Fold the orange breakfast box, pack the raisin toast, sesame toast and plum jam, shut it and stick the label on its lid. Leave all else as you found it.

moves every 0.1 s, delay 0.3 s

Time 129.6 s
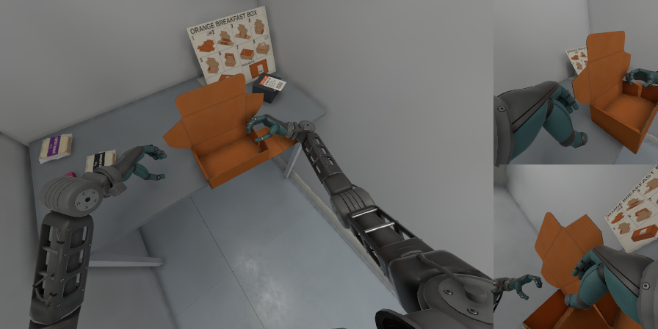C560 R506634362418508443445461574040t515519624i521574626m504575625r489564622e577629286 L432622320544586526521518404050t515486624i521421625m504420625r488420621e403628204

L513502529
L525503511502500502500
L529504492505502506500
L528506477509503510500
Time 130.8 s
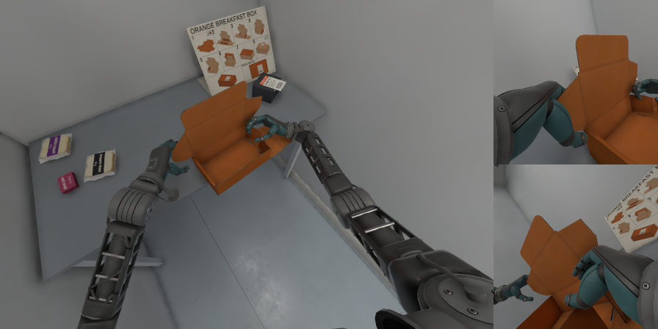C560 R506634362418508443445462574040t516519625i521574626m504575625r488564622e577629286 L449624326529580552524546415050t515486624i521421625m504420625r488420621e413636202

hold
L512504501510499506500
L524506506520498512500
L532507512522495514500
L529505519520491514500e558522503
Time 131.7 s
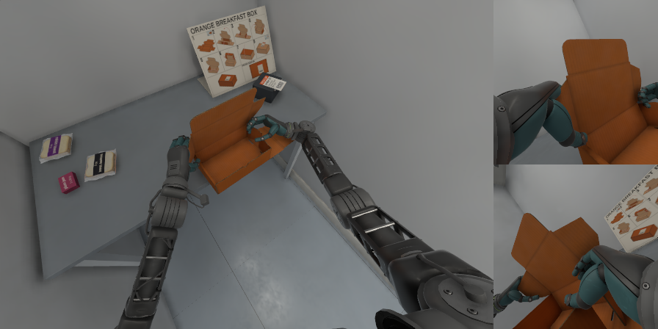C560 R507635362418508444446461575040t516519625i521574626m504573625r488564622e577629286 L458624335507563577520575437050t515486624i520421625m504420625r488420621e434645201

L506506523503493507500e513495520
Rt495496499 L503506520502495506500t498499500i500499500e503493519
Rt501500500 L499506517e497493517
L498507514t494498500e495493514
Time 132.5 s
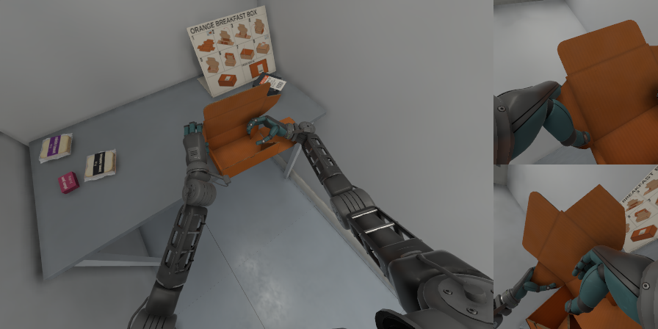C560 R506636362418508444446460574049t511510624i521574626m504575625r488567623e577630285 L460625350491554583519583448051t520487624i521420625m504420625r488420621e441643213

L500505501t489498499
Rr500497500 Lt488498499i501501501
Rr500494499 Lt488499499
Rr500493499 L499504499t487499499
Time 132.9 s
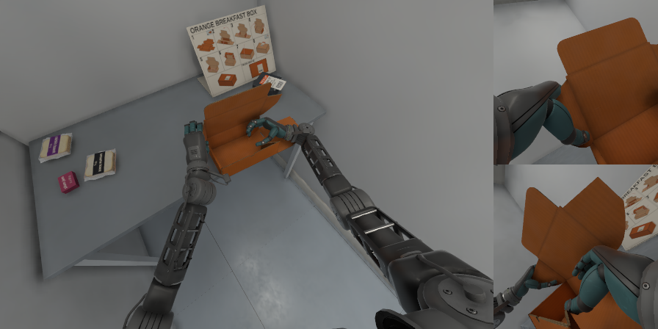C560 R506637361418507443445462575049t512510624i521574626m504575625r487564622e577630285 L461625350491555583519583447050t519485625i521420625m504420625r488420621e440642214

Rr500494499 L500503491498500502500i500501500e489499496
Rr500495499 L501502483496501500500t486499498e477498492
L501501477496501500500e471496490
L500500475495502499500i500500499
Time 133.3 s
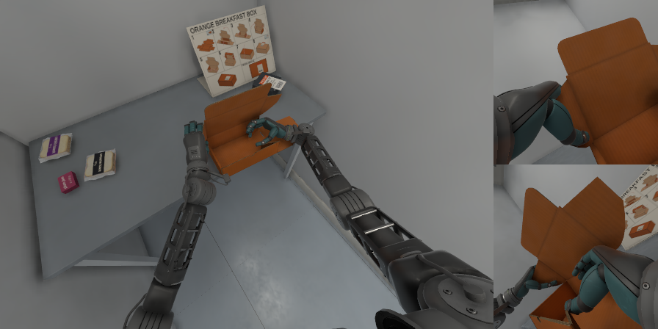C560 R506637361418507443445463575049t512510624i521574626m504575625r487556621e577630285 L461625349492555583519583447050t517485625i522421626m504420625r488420621e439642214

L497499476495504497500e479499484
L493499477494507495500t499500500e476498483
L488499478493508494500t506501501i499500500
L485498480492509494500t509501501
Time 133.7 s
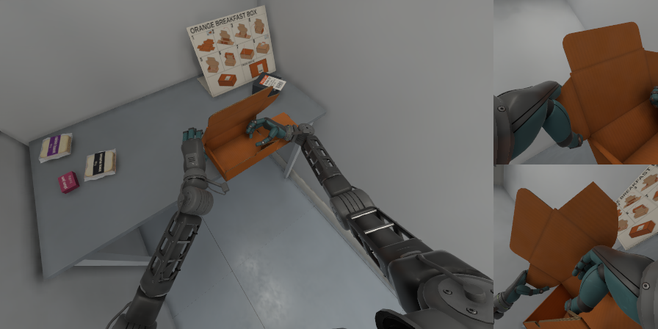C560 R506637361418507443445463575049t512510624i521574626m504575625r487553621e577630285 L461625340497560580520578441049t505484623i521421625m504420625r488420621e428641208

L483497484492508494500t508501501
L481496488491507495500
L480497491491507495500t502500500
L480497493491506495500
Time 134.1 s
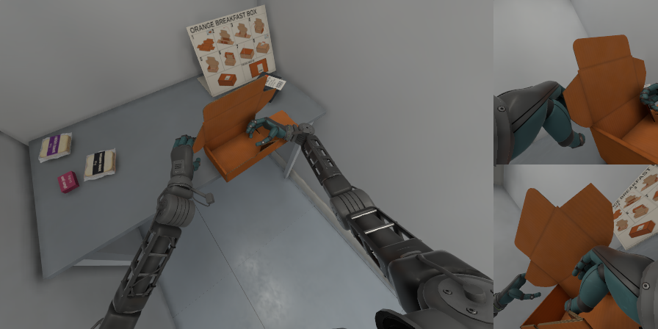C560 R506637361418507443445463575049t512510624i521574626m504575625r487553620e577630285 L456625332511568572518570431050t513486624i521421625m504420625r488420621e415637203

L487498495
L495499498
hold
hold
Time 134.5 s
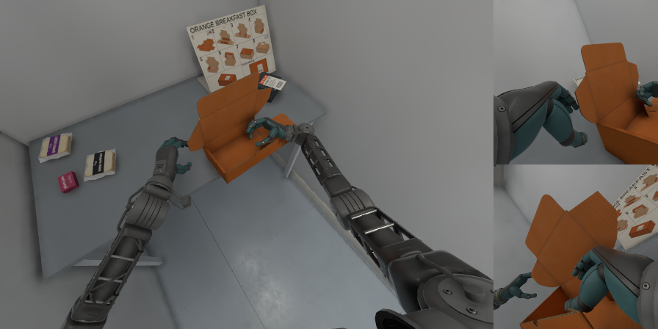C560 R506637361418507443445463575049t512510624i521574626m504575625r487553620e577630285 L449624328521575563517561423050t515486624i520421625m504420625r488420621e403628201

hold
hold
hold
L500500502
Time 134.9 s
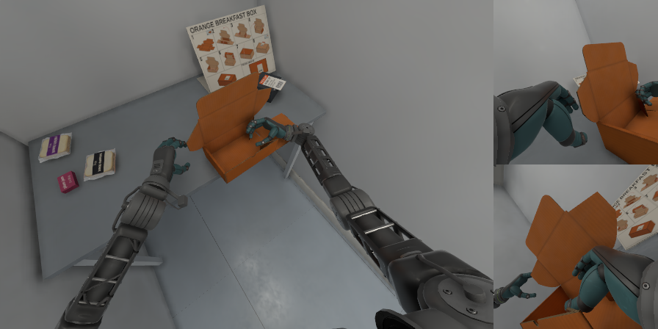C560 R506637361418507443445463575049t512510624i521574626m504575625r487553620e577630285 L449624328521575563517561423050t515486624i520421625m504420625r488420621e402628201

L499499503
hold
hold
hold
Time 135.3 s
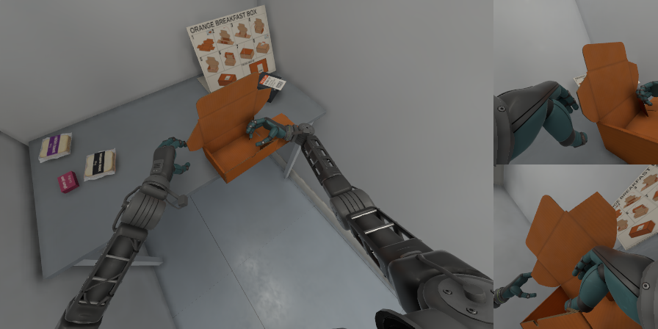C560 R506637361418507443445463575049t512510624i521574626m504575625r487553620e577630285 L449624329521575563517561422050t515486624i520421625m504420625r488420621e402628202

R500491499
R501482498501500499500 L501500498498500499500
R504477496505500497500 L505499488492497492500
R506480494510499494500 L510497477485494485500e499499499
R507486494513499493500 L511497475484493484500
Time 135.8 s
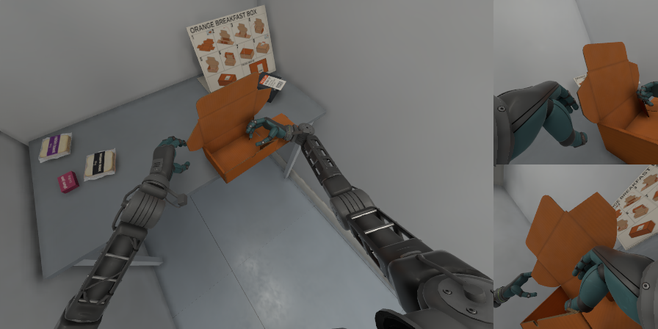C560 R506635361418507443445463575049t512510624i521574626m504575625r487553620e578630285 L449624329521575563517561422050t515486624i520421625m504420625r488420621e402628202

R504495496509500495500 L507498486490496491500
R501499499503500498500 L502500496
hold
hold
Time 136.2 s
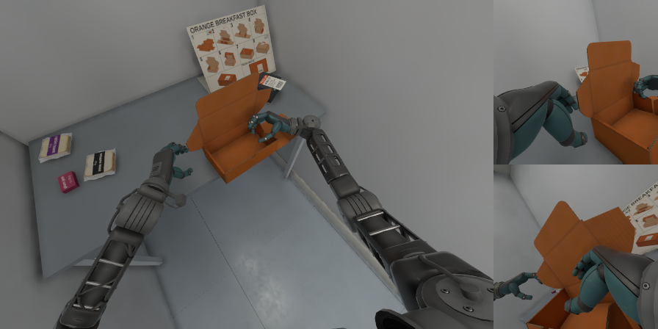C560 R508629359420521444441458569049t512510624i521574626m504575625r487553621e583630283 L453623321530580551532542415050t515486624i520421625m504420625r488420621e402628202

hold
R506495494517499489500 L509498479487494486500
R512491487534498480500 L516496461475488475500
R515490485538497478500 L516496466479490479500
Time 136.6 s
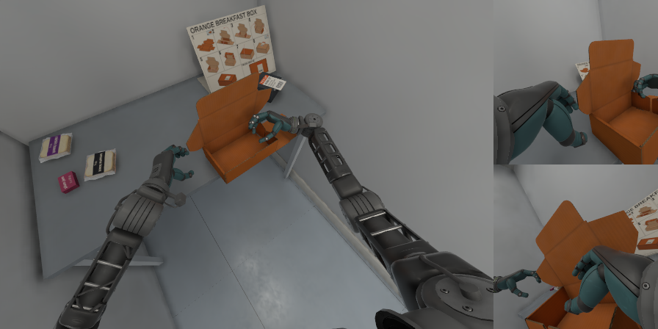C560 R509629359420522445441458569049t512510624i521574626m504575625r487553621e584630284 L453623320531581550532541415050t515486624i520421625m504420625r488420621e402628202

R512495486531496482500
R506496488526493485500
R504497489524488487500 L498500500
R505497490522484488500
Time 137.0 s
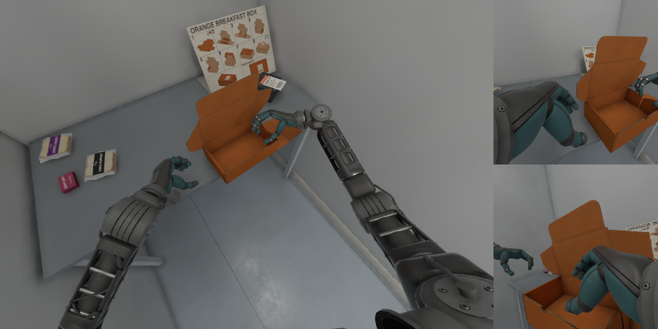C560 R513627355431560459428450548049t512510624i521574626m504575625r487553621e595627282 L458622309546582535549511413050t515486624i520421625m504420625r488420621e405630203

R505498489522483488500
R504498488522482488500
R503499488521482488500
R503498489521482488500
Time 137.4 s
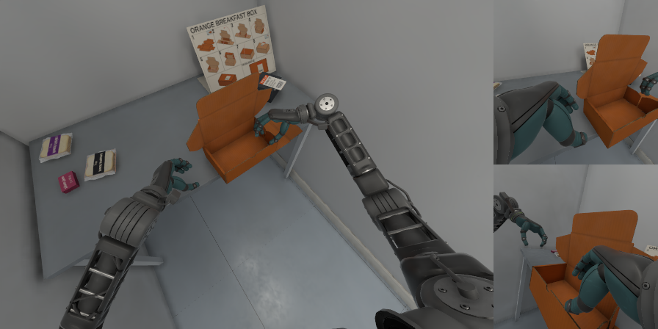C560 R516627351450582473414453518049t512510624i521574626m504575625r487553621e599622285 L458622309545582535548510413050t515486624i520421625m504420625r488420621e405630203

R504499488521482488500
R505499488521482489500
R505499487521482489500
R504499488522482488500
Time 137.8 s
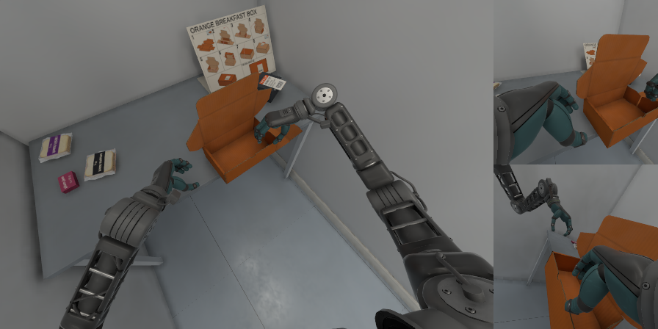C560 R518627347470595491407469483049t512510624i521574626m504575625r487553621e601618288 L458622309545582535548510413050t515486624i520421625m504420625r488420621e405630203

R504500488520484489500
R503500493513490493500
R501500497
hold
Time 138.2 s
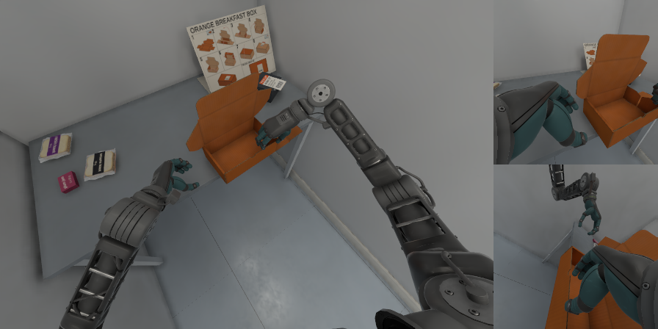C560 R521627343485598515411494454049t512510624i521574626m504575625r487553621e604614290 L458622309545582535548510413050t515486624i520421625m504420625r488420621e405630203

hold
hold
B504501500
B516503500
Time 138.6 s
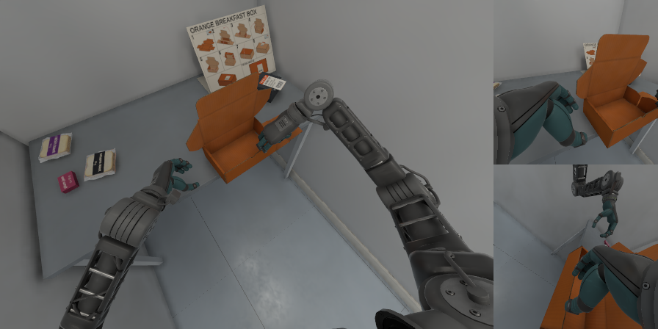C560 R521627342488597521414501449049t512510624i521574626m504575625r487553621e604613290 L458622309545582535548510413050t515486624i520421625m504420625r488420621e405630203

R499500501500499500500 B532506500
B545508500
B549509501
B543508501
